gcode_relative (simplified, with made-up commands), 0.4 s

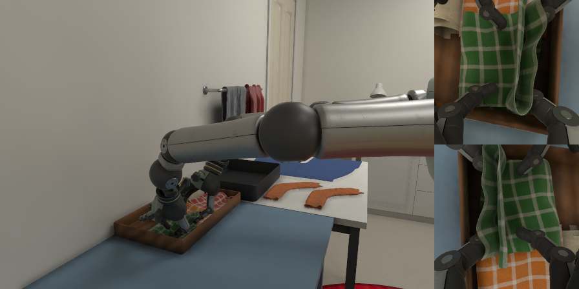R 747 113 52, 25 45 -85, 96 0 28, 21, tips 0 -20 145, 23 97 134, 0 19 147, -23 97 134. L 754 204 49, 26 -45 -85, -96 -1 -29, 21, tips 0 20 145, 23 -98 133, 0 -19 147, -23 -96 135. Camera 283 869 448, 43 -88 -19, -90 -44 0

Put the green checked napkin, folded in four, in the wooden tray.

T1 G91 G1 X-13.9 Y-0.2 Z4.9 A-0.1 B1.9 C0.0 S26.5
T1 M100 (index) 0.0 1.1 -0.9
T2 G91 G1 X-13.9 Y0.1 Z5.7 A0.3 B2.0 C0.0 S26.4
T2 M100 (thumb) 0.0 -1.2 0.0
T2 M100 (ring) 0.0 -1.1 -0.7
